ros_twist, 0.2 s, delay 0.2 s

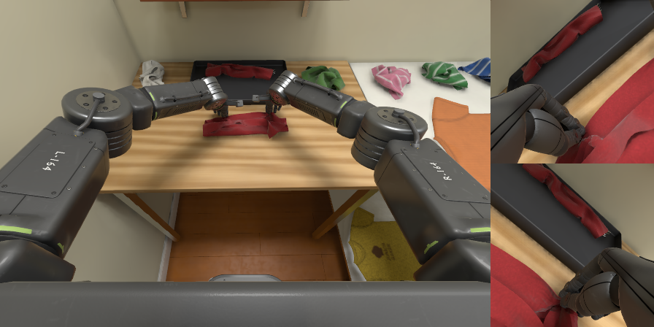R 706 -88 888, 0 5 -100, 100 1 0, 0, tips 13 38 104, 18 42 106, 4 40 106, -10 38 102, -23 40 92. L 693 74 879, 0 -5 -100, -100 -1 0, 0, tips 12 -41 102, 18 -44 106, 4 -41 103, -10 -48 102, -23 -49 92. Base. Head 0 57. Camera 126 0 1435, 54 0 -84, 0 -100 0

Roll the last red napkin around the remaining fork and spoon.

right_twist: {linear: {x: -0.006, y: 0.001, z: 0.027}, angular: {x: 0.00, y: 0.00, z: 0.00}}
right_gripper: {position: 0.000}
right_thumb: {thumb_x: 0.000, thumb_y: 0.000, thumb_z: 0.000}
right_index: {index_x: 0.000, index_y: 0.000, index_z: 0.000}
right_middle: {middle_x: 0.000, middle_y: 0.000, middle_z: 0.000}
right_ring: {ring_x: 0.000, ring_y: 0.000, ring_z: 0.000}
right_little: {little_x: 0.000, little_y: 0.000, little_z: 0.000}
left_twist: {linear: {x: 0.009, y: 0.001, z: 0.000}, angular: {x: 0.00, y: 0.00, z: 0.00}}
left_gripper: {position: 0.011}
left_thumb: {thumb_x: 0.000, thumb_y: 0.013, thumb_z: 0.000}
left_index: {index_x: -0.002, index_y: -0.013, index_z: -0.003}
left_middle: {middle_x: 0.001, middle_y: -0.011, middle_z: 0.000}
left_ring: {ring_x: -0.002, ring_y: -0.014, ring_z: 0.000}
left_little: {little_x: 0.001, little_y: -0.011, little_z: 0.000}
cmd_vel: {linear: {x: 0.000, y: 0.000}, angular: {z: 0.00}}
head: {pan: 0.00, tilt: 0.00}
